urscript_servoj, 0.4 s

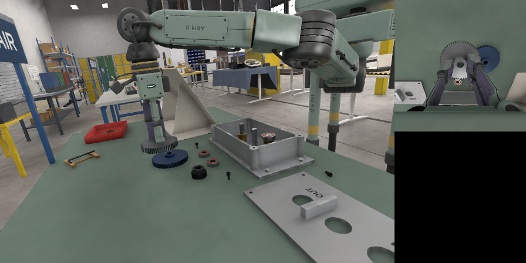R joints -11 109 89 60 74 100 -29, 818 -225 979, 1 0 -100, -38 -93 0, 27. Torso joints 615. Base. Camera 1070 247 1139, -60 -74 -30, -75 65 -12
servoj([-0.1843, 1.9044, 1.5531, 1.0438, 1.2954, 1.7450, -0.5020])
rq_move(197)
set_torso([0.615])
set_base([0.000, 0.000, 0.0000])

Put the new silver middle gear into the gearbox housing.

servoj([-0.4861, 1.9517, 1.4302, 1.5611, 1.1881, 1.7035, -0.7426])
rq_move(254)
set_base([0.000, 0.000, -0.0001])
